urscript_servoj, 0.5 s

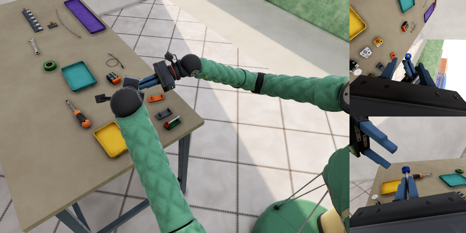R joints 23 49 -4 118 -131 46 -3, 827 -415 980, 93 32 -17, 36 -90 25, 6. L joints 77 3 -61 76 -92 59 53, 851 -351 1027, 7 -84 -54, -23 -55 81, 54. Torso joints 511. Camera 719 282 1646, -2 -63 -78, -100 3 0
servoj([0.4034, 0.8625, -0.0761, 2.0552, -2.2920, 0.8004, -0.0571]) # right
rq_move(240) # right
servoj([1.3517, 0.0457, -1.0611, 1.3262, -1.6097, 1.0329, 0.9292]) # left
rq_move(130) # left
set_torso([0.511])

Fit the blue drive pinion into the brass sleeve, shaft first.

rq_move(254) # right
servoj([1.3473, -0.0147, -1.0933, 1.2604, -1.6462, 0.9932, 0.9091]) # left
rq_move(164) # left
